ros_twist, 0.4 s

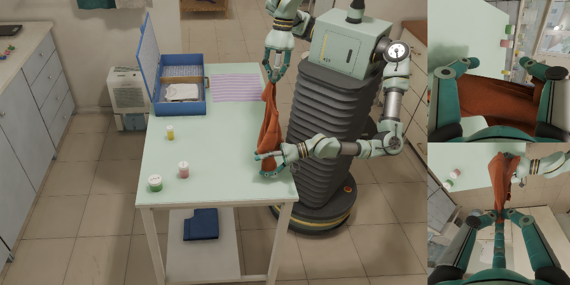R 629 3 1275, 26 9 -96, -8 99 7, 1, tips 0 -5 148, 9 7 148, -7 6 149. L 664 9 919, 66 -69 -29, 55 19 81, 76, tips 0 49 147, 40 -23 146, -38 -22 146. Base. Camera 1492 515 1855, -56 -50 -66, -67 75 -1

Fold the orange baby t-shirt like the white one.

right_twist: {linear: {x: 0.000, y: 0.000, z: 0.000}, angular: {x: 0.00, y: 0.00, z: 0.00}}
right_gripper: {position: 0.029}
right_thumb: {thumb_x: 0.000, thumb_y: 0.000, thumb_z: 0.000}
right_index: {index_x: 0.000, index_y: 0.000, index_z: 0.000}
right_middle: {middle_x: 0.000, middle_y: 0.000, middle_z: 0.000}
left_twist: {linear: {x: 0.000, y: 0.000, z: 0.000}, angular: {x: 0.00, y: 0.00, z: 0.00}}
left_gripper: {position: 0.062}
left_thumb: {thumb_x: 0.000, thumb_y: -0.015, thumb_z: 0.000}
left_index: {index_x: -0.011, index_y: 0.006, index_z: 0.000}
left_middle: {middle_x: 0.010, middle_y: 0.008, middle_z: 0.000}
cmd_vel: {linear: {x: 0.000, y: 0.000}, angular: {z: 0.000}}
